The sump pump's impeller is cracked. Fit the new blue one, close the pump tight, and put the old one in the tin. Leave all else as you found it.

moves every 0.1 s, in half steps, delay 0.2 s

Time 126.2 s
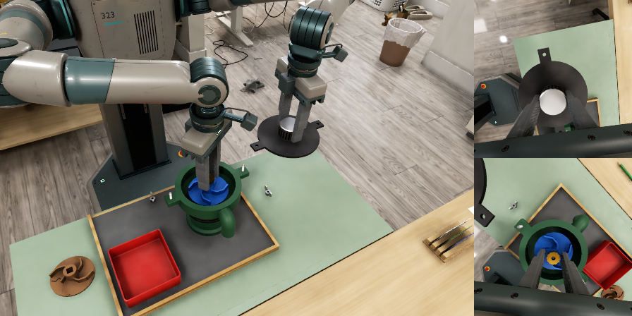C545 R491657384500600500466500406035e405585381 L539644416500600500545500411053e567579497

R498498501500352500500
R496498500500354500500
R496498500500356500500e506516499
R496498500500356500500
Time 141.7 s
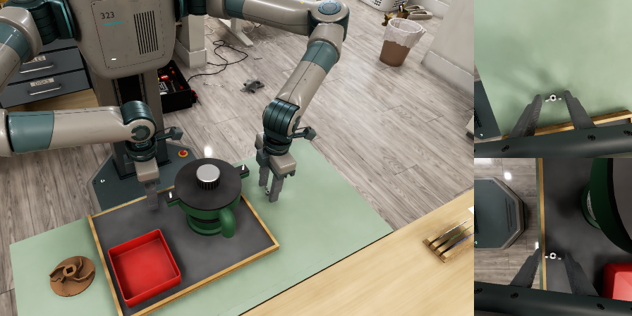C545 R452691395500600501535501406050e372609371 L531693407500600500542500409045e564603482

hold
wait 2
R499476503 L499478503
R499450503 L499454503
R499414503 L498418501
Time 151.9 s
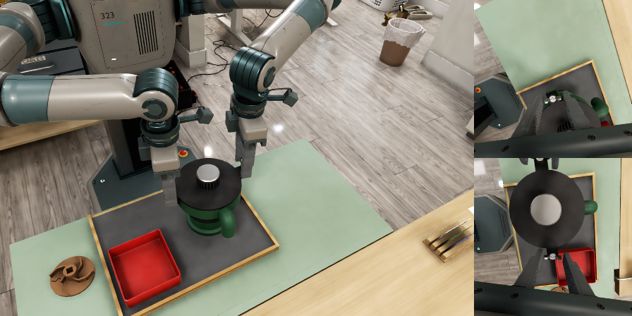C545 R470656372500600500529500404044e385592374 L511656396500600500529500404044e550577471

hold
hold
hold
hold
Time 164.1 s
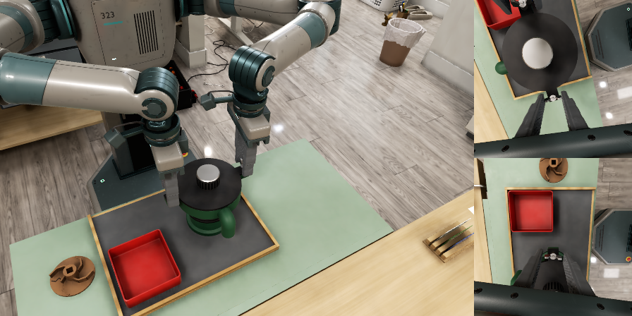C545 R470656372500600500464500593045e385580377 L511656396501600500464500593045e553591469

R499498503500478500500 L499498503500478500500
R499498503500434500500 L499498503500434500500e497492499
R499498503500390500500 L499498503500390500500
R499498503500364500500 L498498501500364500500
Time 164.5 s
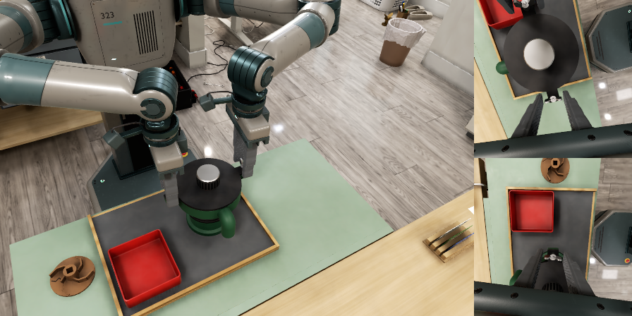C545 R470656372500600500459500591044e385580377 L511656396501600500458500591044e553591469

R501498502498354501500 L498498501500354500500
R500498500498352501500e505522497 L499498503500352500500e496482500
R499498503500350500500 L499498503500350500500
R498498501500350500500 L499498503500350500500
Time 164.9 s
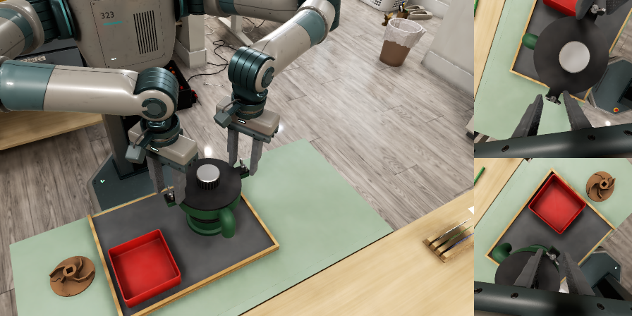C545 R470656373500600500412500548044e385583376 L511656396500600500412500548044e553589469

R498498501500350500500 L498498501500350500500
R498500501500352500500 L498496501499352498500
R499498503500352500500e502518496 L498498501499352498500
R499498503502352499500 L499498503500352500500
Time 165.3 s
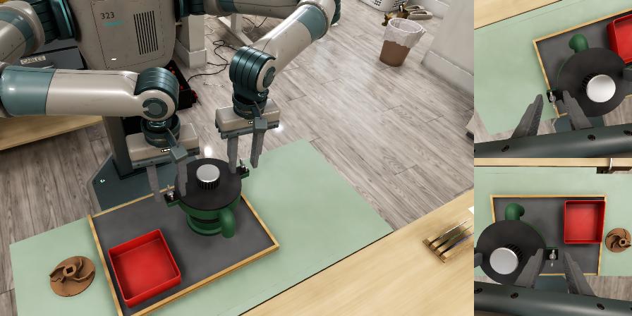C545 R470656372500600500411500455044e385587375 L511656396500600501411500455044e552585470

R499498503500350500500 L499498503500350500500e491474501
R499498503500350500500 L499498503500350500500
R499496503500352500500 L498498501500352500500
R498498501500386500500 L498496501500386500500
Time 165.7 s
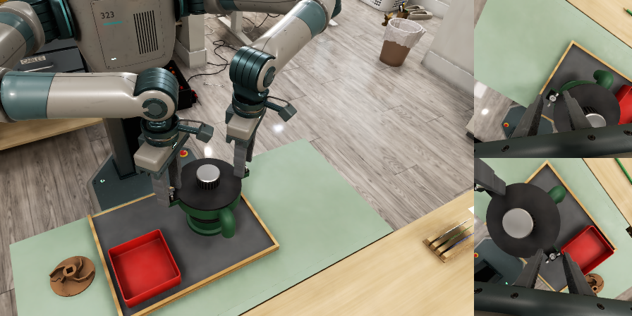C545 R470656373500600500465500406044e385590374 L511656396500600500465500406044e551582470

R498498501500432500482 L499498503500432500482
hold
L499498503
L499498503500498500500
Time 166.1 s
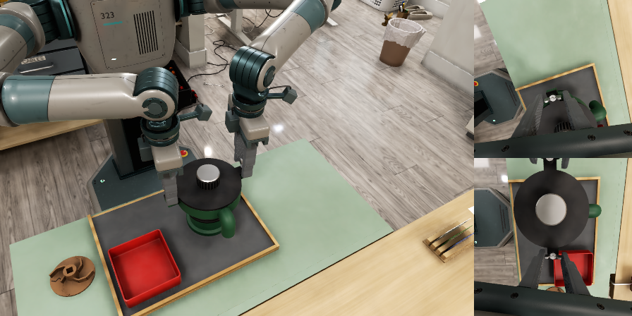C545 R470656373500600500535500406035e385592374 L511656396500600500535500406044e550578471

hold
hold
L498498501500502500500
R499498503500534500500 L498498501500534500500
R499498503500580500500e504490502 L498498501500580500500
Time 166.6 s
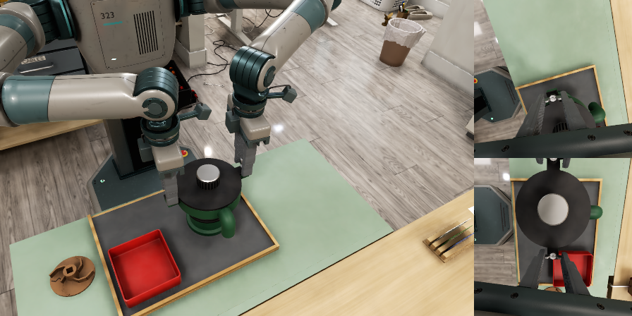C545 R470656373500600500536500407035e385592374 L511656396500600500537500407035e550577471

R499498503500620500500 L498498501500620500500
R498498501500640500500 L499498503500640500500
R500498500500646500500 L498498501500646500500
R500498500500648500500 L498498501500648500500
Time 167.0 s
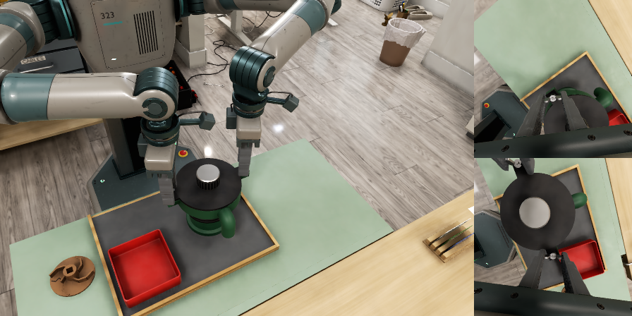C545 R470656373500600500492500400035e385591374 L511656396500600500492500400035e551580471

R500498500500648500500e503482505 L498498501500648500500e503522494
R500498500499650498500 L498498501500650500500
R500498500500650500500 L498498501500650500500
R500498500498650501500 L498498501500650500500
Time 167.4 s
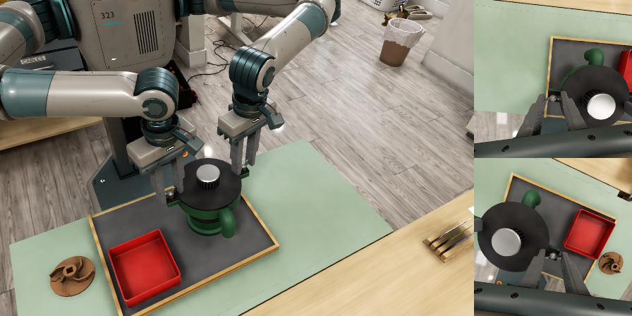C545 R470656373500600500420500440035e385588375 L511656396500600500420500440035e552584470

R498498501498650501500 L498498501500648500500
R497498499498648501500 L498498501500648500500
R497498499498648501500e507478508 L498498501500648500500e501520495
R497498499498648501500 L497498499500650500500
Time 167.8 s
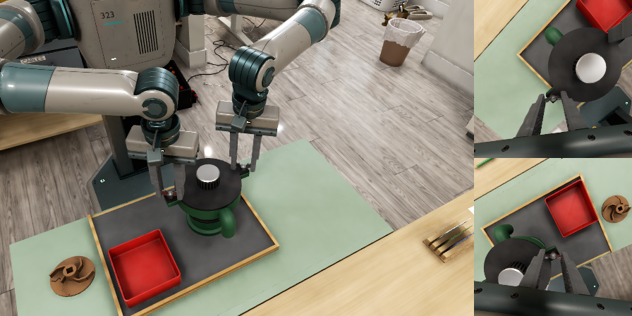C545 R470656373500600500401500511035e385585375 L511656396500600500401500510035e553587470

R497498499498642501500 L497498499500642500500
R497498499498602501500 L498498501500602500500
R497498499500556500500 L498498501500556500500
hold
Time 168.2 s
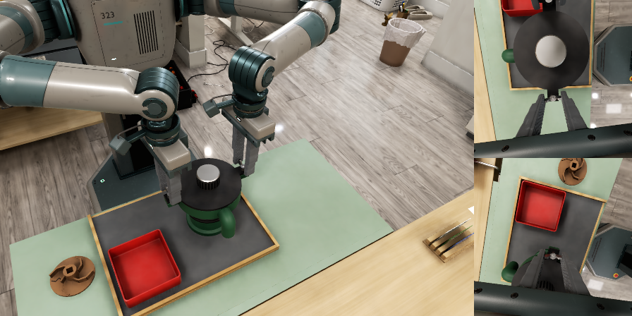C545 R471656373500600500442500581035e385581376 L511656396501600500442500581035e553590469

R497498499500506500500
hold
hold
R496498500500500500510 L497498502500500500510
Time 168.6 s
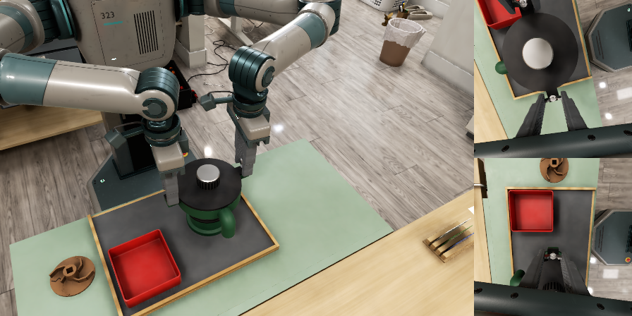C545 R471656373500600500463500593035e386580377 L511656396501600500463500593035e553591469

R496498500500500500509 L497498502500500500509
hold
R499498503 L498498501
R499498503500474500500 L499498503500474500500
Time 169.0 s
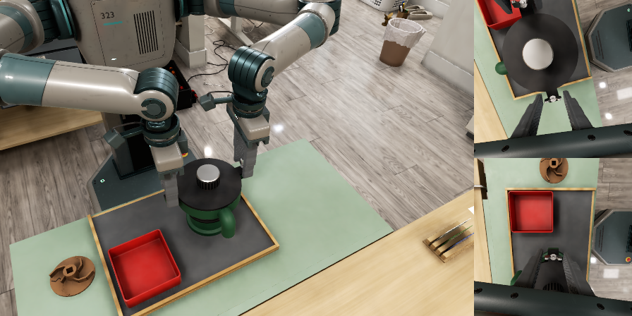C545 R470656372500600500464500593044e385580377 L511656396501600500463500593045e553591469

R499498503500428500500 L499498503500430500500e496492498
R499500503500386500500 L498498501500386500500
R499498503500362500500 L498498501500362500500
R498498501500354500500 L498498501500354500500
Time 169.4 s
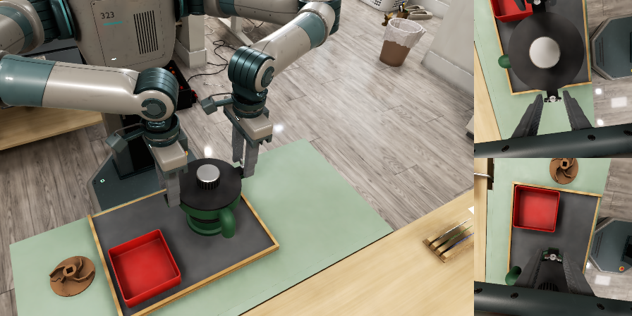C545 R470656372500600500444500583044e385581377 L511656396500600500444500583044e553591469

R498498501500352500500e504522495 L499496503500352500500e496484500
R499498503500350500500 L499496503500352500500
R499498503499350498500 L499498503500352500500
R499498503499350498500 L498498501500350500500e493480500
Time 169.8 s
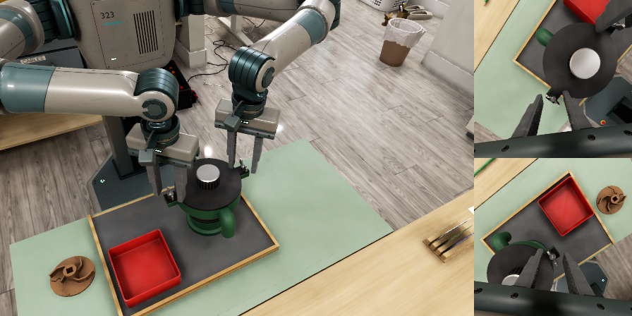C545 R470656372500600500401500515044e385585375 L511656396500600501401500514044e553588469

R498500501500352500500 L498498501500350500500
R498498501500352500500 L500496500499350498500
R501498502500352500500e505520497 L499498503500352500500
R499498503500350500500 L499498503500352500500
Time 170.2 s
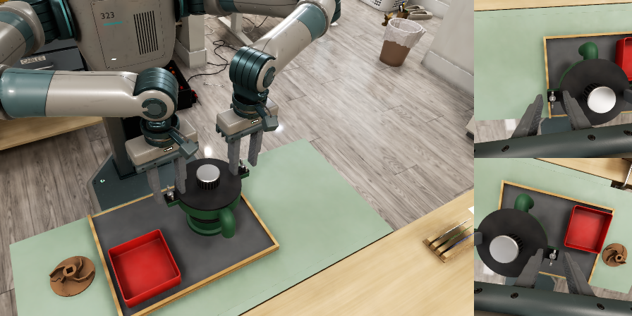C545 R470656373500600500418500443044e385588375 L511656396500600500418500443044e552584470

R499498503500350500500 L499498503500350500500
R499498503500354500500 L499498503500354500500
R498498501500390500500 L498496501500388500500
R498498501500436500482 L498498501500436500482
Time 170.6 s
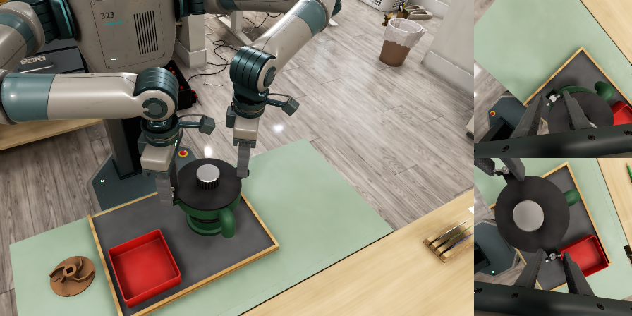C545 R470656373500600500500500400044e385591374 L511656396500600500500500400044e551581471

hold
hold
hold
R499498503500502500500 L499498503500502500500
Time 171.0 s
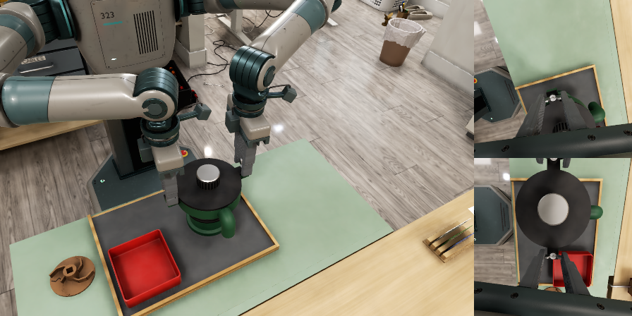C545 R470656373500600500537500407035e385593374 L511656396500600500537500407035e550578471

R499498503500538500500e504494502 L499498503500538500500e497504495
R499498503500584500500 L499498503500584500500
R499498503500624500500 L499498503500624500500
R501498502500642500500 L499498503500642500500
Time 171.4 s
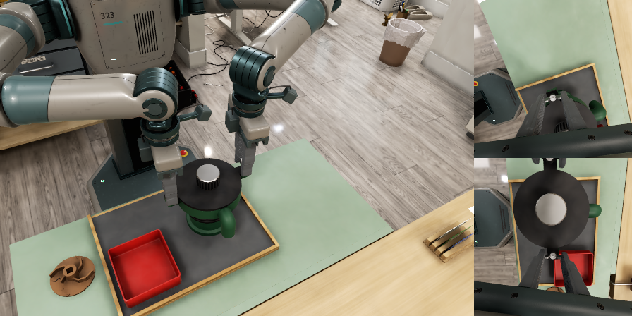C545 R470656373500600500533500406035e385592374 L511656396500600500533500406035e550578471

R500498500500646500500 L501498502500646500500
R500498500500648500500e505482504 L500498500500648500500
R500498500500648500500 L500498500500648500500
R500498500500650500500 L500498500500650500500
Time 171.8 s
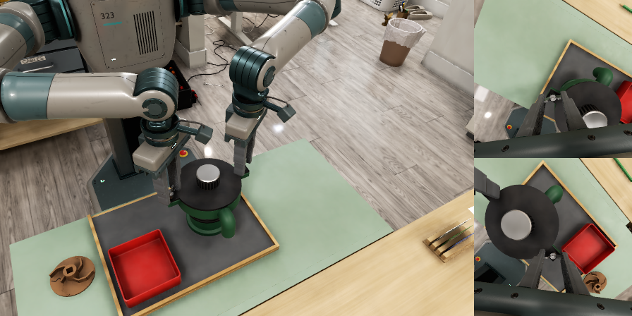C545 R470656373500600500460500408035e385590374 L511656396500600500460500408035e551582470

R500498500500650500500 L500498500500650500500e501520495
R500498500500650500500 L500498500500650500500
R497498499498650501500 L498498501500648500500
R497498499498648501500 L497498499500648500500
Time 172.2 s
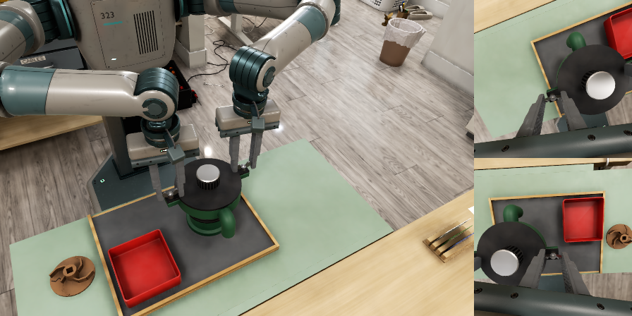C545 R470656373500600500402500480035e385587375 L511656396500600501402500480035e552586470

R497498499498648501500 L497498499498648501500
R497498499498648501500e507476508 L497498499498650501500e500518496
R497498499498640501500 L497498499498638501500
R497498499500598500500 L497498499498598501500
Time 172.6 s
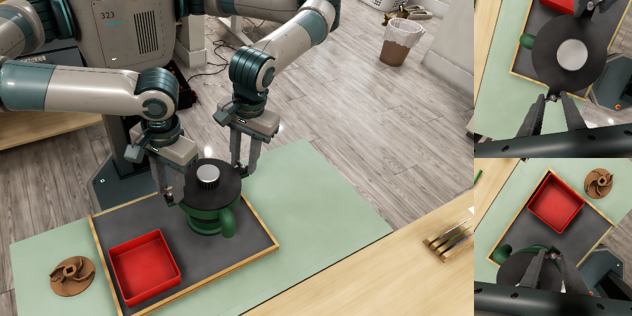C545 R471656373500600500420500560035e385584376 L511656396500600501420500560035e553589469

R497498499500552500500
L496498500500520500500
hold
hold
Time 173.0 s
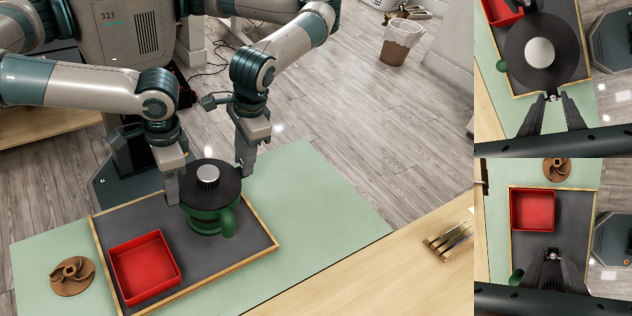C545 R471656373500600500461500592035e385580377 L511656396500600500461500592035e553591469

R496498500500502500510 L496498500500502500510
R496498500500502500509 L496498500500500500509
hold
L499500503500500500500
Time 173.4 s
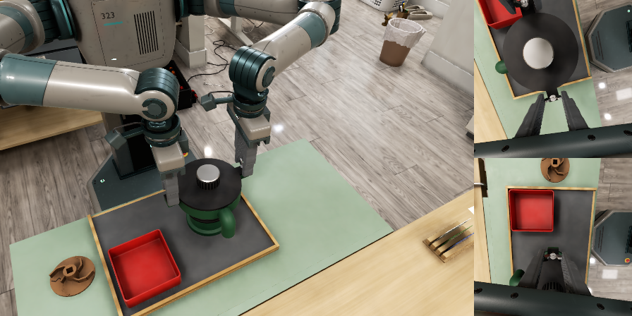C545 R470656373500600500462500593045e385580377 L511656396500600500462500593044e553591469

hold
R501498502498472501500 L500500504500472500500
R501498502498428501500 L499498503500428500500
R499500503500388500500 L498498501500390500500
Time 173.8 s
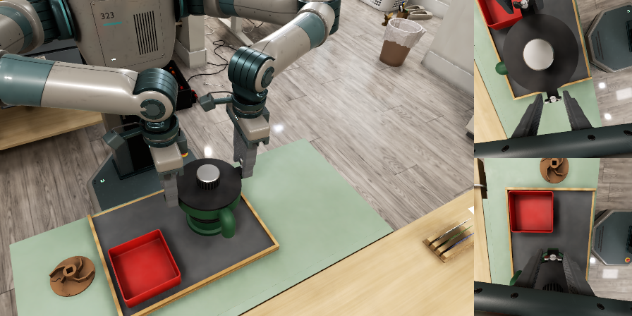C545 R470656372500600500463500593044e385580377 L511656396500600500462500593044e553591469

R499500503500366500500 L498498501500368500500
R498498501500360500500 L498498501500362500500e495484499
R499498503500358500500 L498496501500360500500
R499498503500358500500e502518496 L499496503499360498500
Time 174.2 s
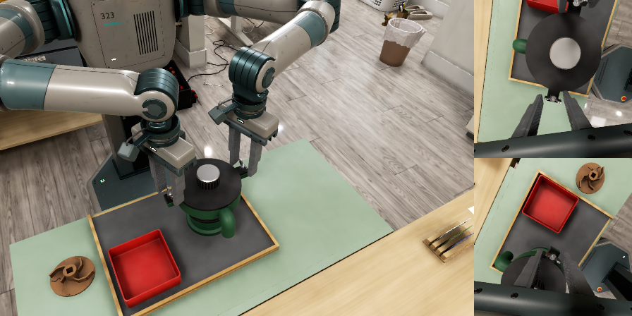C545 R470656372500600500422500563044e385583376 L511656396500600501422500563044e553590469

R499498503500358500500 L499498503499360498500
R498498501500358500500 L499498503500358500500
R498498501500358500500 L498498501500358500500
R498498501500358500500 L498498501500358500500
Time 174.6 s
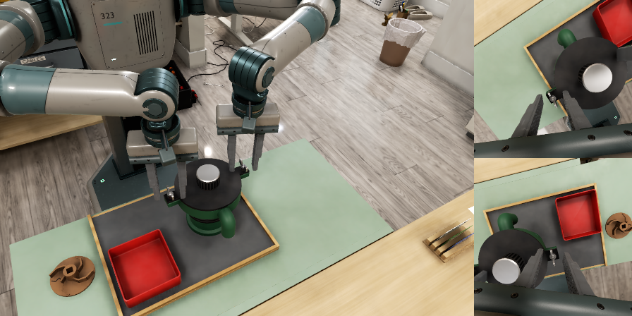C545 R470656373500600500403500476044e385586375 L511656396500600500403500477044e552586470

R499498503500358500500 L498498501500360500500e492478498
R499498503500358500500 L499496503500360500500
R499498503500358500500 L499496503500360500500
R499498503502358499500 L499498503500360500500
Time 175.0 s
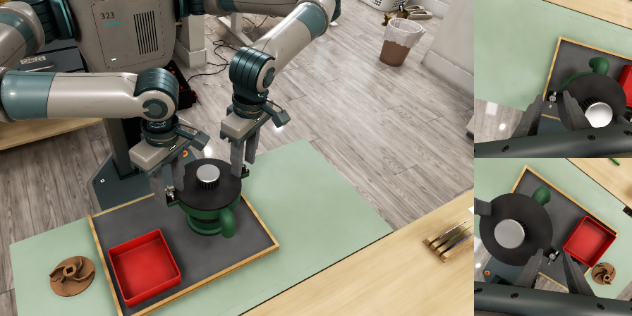C545 R470656372500600500451500413044e385589374 L511656396500600500449500414044e552583470

R498500501502358499500e503516498 L498498501500360500500
R498498501500386500500 L499498503500386500500
R498498501500430500482 L499498503500430500482
L499498503
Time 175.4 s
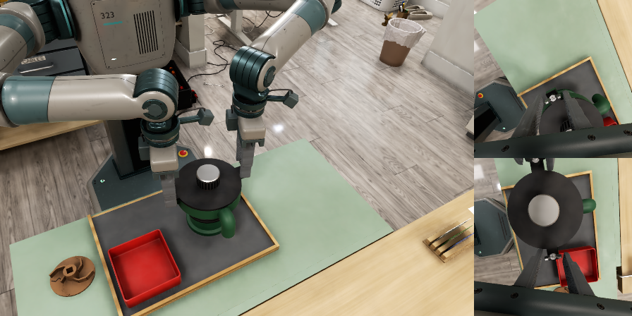C545 R470656373500600500529500404044e385592374 L511656396500600500527500404044e551579471

hold
hold
hold
R499498503500506500500 L499498503500506500500
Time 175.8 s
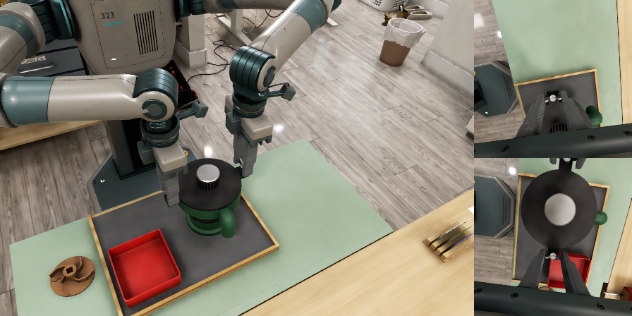C545 R470656372500600500548500412035e385592374 L511656396500600500546500411035e550578471

R499498503500516500500 L499498503500514500500
R499498503500524500500 L499498503500524500500
R499498503500528500500 L499498503500526500500
R499498503500526500500 L499498503500526500500
R501498502500522500500 L499498503500522500500
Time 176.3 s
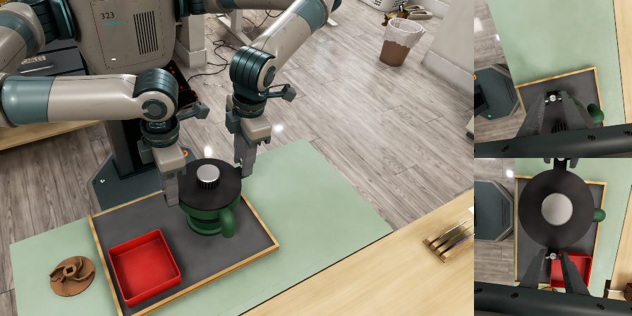C545 R470656372500600500541500409035e385592374 L511656396499600500539500408035e550578471

R501498502500518500500 L499498503500518500500
R501498502500516500500 L499498503500514500500
L499498503500510500500
hold
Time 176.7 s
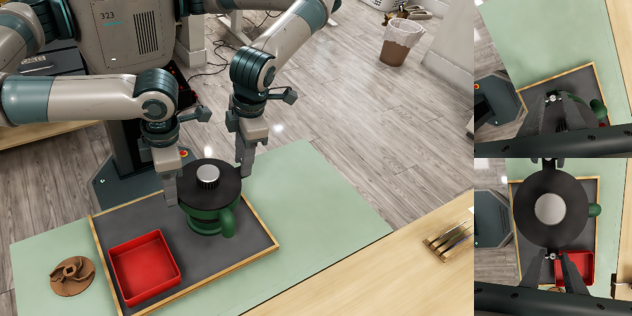C545 R470656373500600500532500405035e385592374 L511656396499600500530500405035e551579471

hold
hold
R501498502499502498515 L499498503500504500515
hold
hold
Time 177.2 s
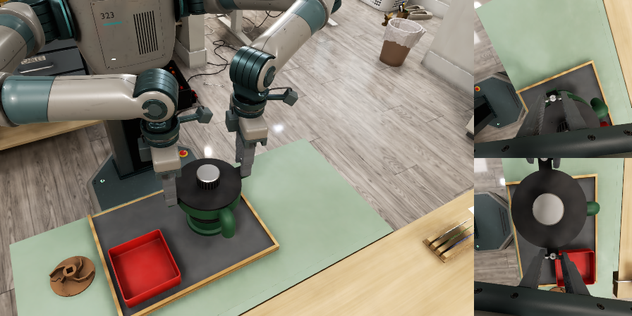C545 R470656373500600500528500404035e385592374 L511656396499600500527500404035e551579471

R498498501500502500500
R497492502 L498496501
R497474502 L498490501
R493454500 L498480501
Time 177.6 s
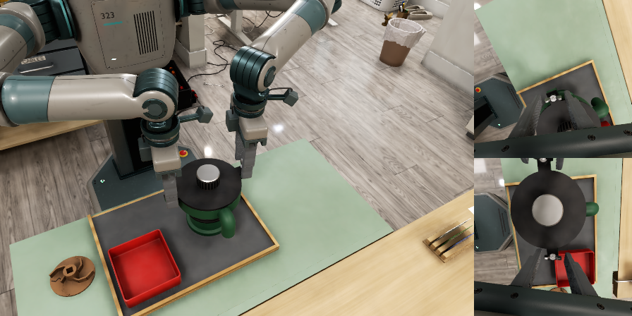C545 R470656373500600500527500404050e385592374 L511656396499600500525500403050e551579471

R474442487 L499470503
R449446472 L499462503
R414464453 L499456503
R386486437 L500450504
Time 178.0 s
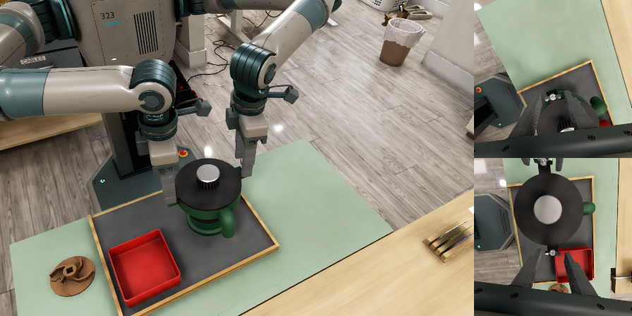C545 R469651372500600500527500404050e384589374 L511654396499600500525500403050e550578471

R367502428 L503444510
R359508423e381516498 L507440517
R360510424e382516505 L512440528
R363514425e389516509 L517444536
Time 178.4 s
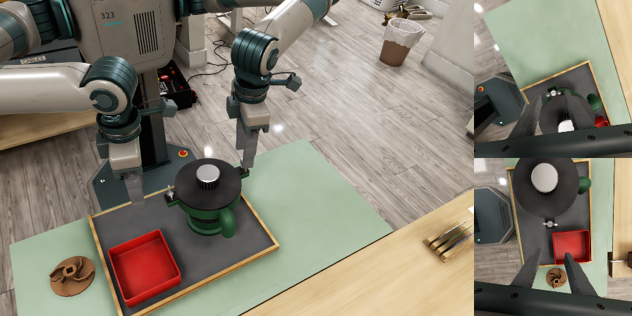C545 R456647364501600500527500404050e368589373 L511648396499600500525500403050e550574472

R368530429 L523452542
R380556434 L524460544
R405590449 L523466542
R435614464 L522470538
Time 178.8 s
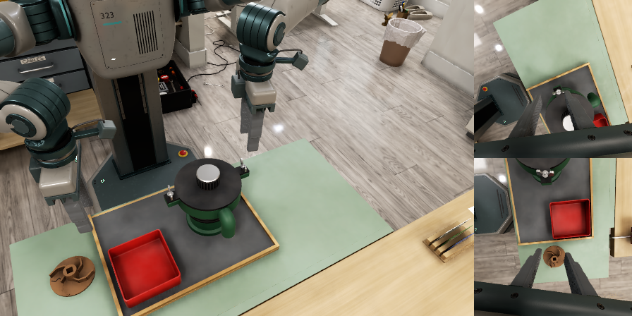C545 R430650350501600500527500404050e348592375 L513637401500600500525500403050e552570478

R466620481 L519474533e511486526
R484610493 L517478529
R496586500 L511482523
R499562503 L508488518
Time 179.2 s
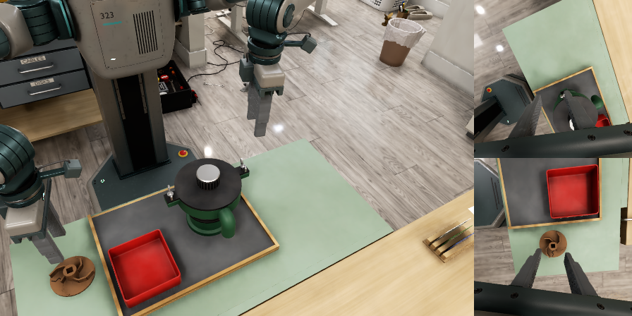C545 R417664343501600501527501404050e338601376 L517632406500600500525500403050e555567484

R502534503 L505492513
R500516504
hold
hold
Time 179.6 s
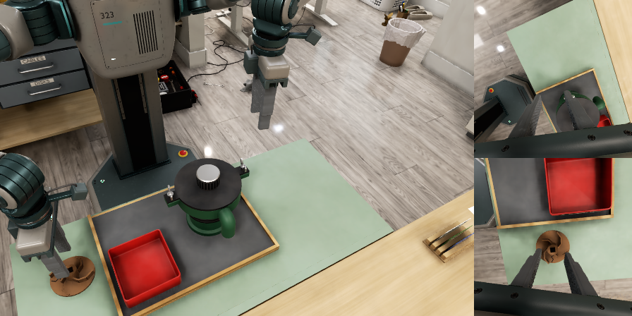C545 R416679342500600500527500404050e338607376 L519630410499600500525500403050e556566487

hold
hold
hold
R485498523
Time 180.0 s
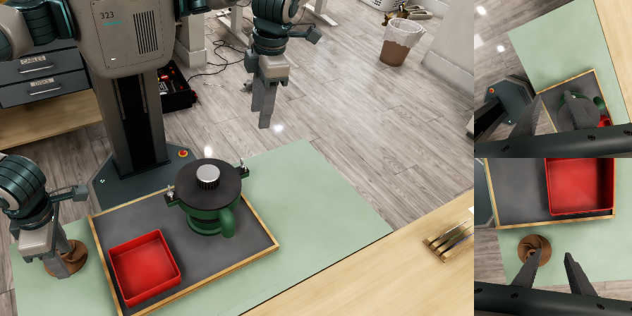C545 R416680342500600500527500404050e338607376 L519630410499600500525500403050e556566487

R472498542
R461496556
R461496556e458494515
R472496540
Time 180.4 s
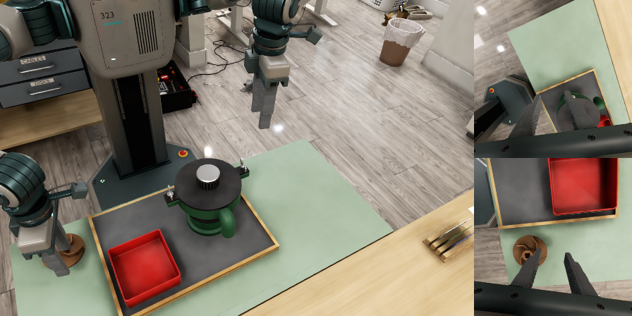C545 R415680344500600500527500404050e335607377 L519630410499600500525500403050e556566487

R485498523
hold
R500498504
hold
